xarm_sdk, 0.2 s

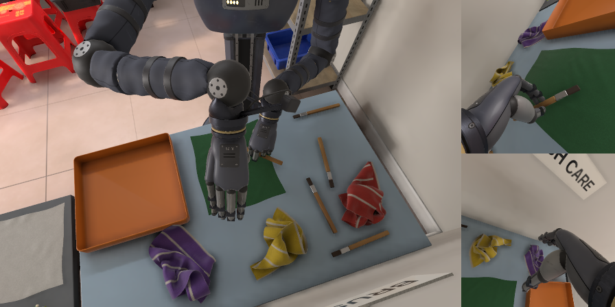R 610 -14 323, 0 0 -100, 100 0 0, 96, tips 15 -12 123, 21 106 124, 4 106 125, -13 107 122, -28 104 102. L 387 41 49, 0 0 -100, -95 32 0, 9, tips 15 -34 124, 24 -56 126, 6 -58 125, -10 -42 56, -22 -41 51. Base. Camera 797 -7 847, -45 -4 -89, -3 100 -3
right.set_servo_cartesian([610.4, -14.3, 323.0, -179.9, 0.0, 90.0])
right.set_gripper_position(850)
right.move_thumb(14.9, -12.0, 123.1)
right.move_index(21.1, 105.6, 124.2)
right.move_middle(3.9, 106.3, 125.3)
right.move_ring(-12.6, 106.7, 121.6)
right.move_little(-28.2, 104.3, 102.2)
left.set_servo_cartesian([387.1, 40.7, 48.9, 179.8, -0.1, -108.8])
left.set_gripper_position(75)
left.move_thumb(14.8, -33.7, 124.4)
left.move_index(23.8, -56.3, 125.6)
left.move_middle(6.5, -58.2, 125.4)
left.move_ring(-10.1, -42.1, 56.3)
left.move_little(-21.8, -41.4, 51.3)
base.move(0.0, 0.0, 0.0)

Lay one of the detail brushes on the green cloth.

right.set_servo_cartesian([610.5, -13.8, 322.8, -179.9, 0.1, 90.0])
left.set_servo_cartesian([383.1, 24.2, 48.6, 179.8, -0.1, -99.7])
left.set_gripper_position(0)
left.move_thumb(15.9, -46.0, 120.8)
left.move_index(22.3, -50.5, 123.5)
left.move_middle(5.5, -53.2, 123.1)
left.move_ring(-10.6, -41.6, 56.7)
left.move_little(-21.2, -40.6, 52.0)
